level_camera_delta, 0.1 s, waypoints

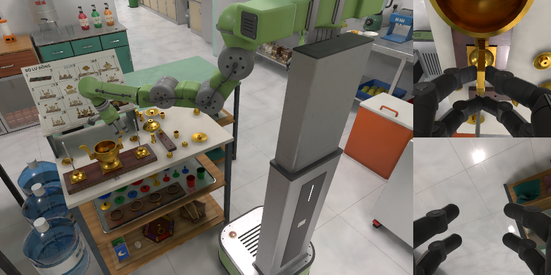R 487 667 1460, -3 97 24, -99 0 -13, 45, tips 18 -31 147, 18 31 147, -18 30 147, -18 -31 147. L -396 720 992, 27 95 14, -52 2 86, 1, tips 19 7 146, 18 -10 146, -18 -4 145, -18 6 145. Base. Camera 901, -2 61 79, 100 3 0

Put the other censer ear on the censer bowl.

R500500500500500501501t500500500i500500500m500500500r500500500 L500500499500500500499t499501500 B500500500
